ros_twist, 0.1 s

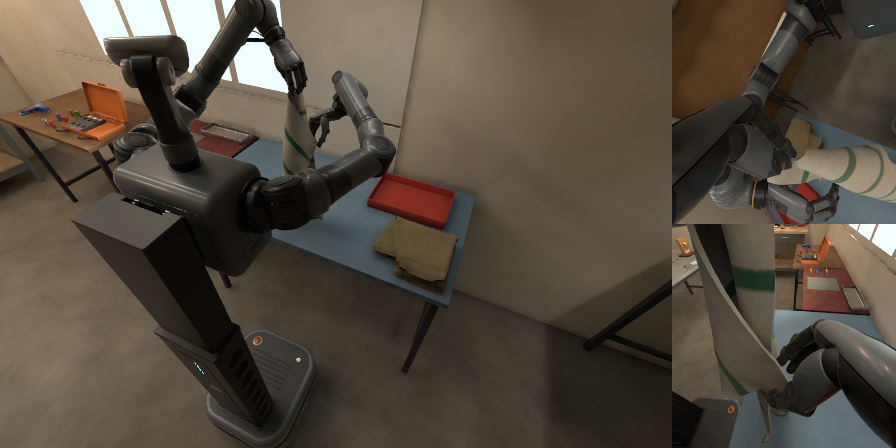R 564 -41 405, -56 4 -83, 23 97 -11, 32, tips 17 22 124, 26 71 125, 6 71 125, -15 72 121. L 510 -3 602, 18 -11 -98, 50 87 0, 0, tips 12 -39 123, 23 -45 123, 6 -51 126, -13 -48 121. Base. Camera -324 -508 965, 66 28 -70, 40 -92 1

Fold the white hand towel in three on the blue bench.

right_twist: {linear: {x: 0.000, y: 0.000, z: 0.000}, angular: {x: 0.00, y: 0.00, z: 0.00}}
right_gripper: {position: 0.022}
right_thumb: {thumb_x: 0.000, thumb_y: 0.000, thumb_z: 0.000}
right_index: {index_x: 0.000, index_y: 0.000, index_z: 0.000}
right_middle: {middle_x: 0.000, middle_y: 0.000, middle_z: 0.000}
right_ring: {ring_x: 0.000, ring_y: 0.000, ring_z: 0.000}
left_twist: {linear: {x: 0.000, y: 0.000, z: 0.000}, angular: {x: 0.00, y: 0.00, z: 0.00}}
left_gripper: {position: 0.000}
left_thumb: {thumb_x: 0.000, thumb_y: 0.000, thumb_z: 0.000}
left_index: {index_x: 0.000, index_y: 0.000, index_z: 0.000}
left_middle: {middle_x: 0.000, middle_y: 0.000, middle_z: 0.000}
left_ring: {ring_x: 0.000, ring_y: 0.000, ring_z: 0.000}
cmd_vel: {linear: {x: 0.000, y: 0.000}, angular: {z: 0.00}}
